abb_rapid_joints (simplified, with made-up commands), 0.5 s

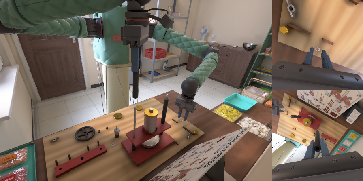R joints 99 38 -85 95 98 -99 4, 822 -151 427, 0 0 -100, 80 -60 0, 18. L joints 67 47 -85 107 71 -83 -5, 719 201 38, 0 0 -100, -91 -42 0, 26. Torso joints 729. Base. Camera 1212 -306 571, -81 33 -49, 36 93 3
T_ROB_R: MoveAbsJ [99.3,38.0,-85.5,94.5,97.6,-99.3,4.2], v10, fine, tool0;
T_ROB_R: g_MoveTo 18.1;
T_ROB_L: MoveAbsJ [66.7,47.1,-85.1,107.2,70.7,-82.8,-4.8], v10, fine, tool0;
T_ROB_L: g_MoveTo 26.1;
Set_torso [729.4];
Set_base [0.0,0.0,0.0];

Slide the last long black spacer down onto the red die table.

T_ROB_R: MoveAbsJ [97.2,38.6,-87.1,95.9,95.8,-96.4,4.6], v100, fine, tool0;
T_ROB_R: g_MoveTo 0.1;
T_ROB_L: MoveAbsJ [66.7,47.1,-85.1,107.2,70.6,-82.8,-4.8], v10, fine, tool0;
Set_torso [730.3];
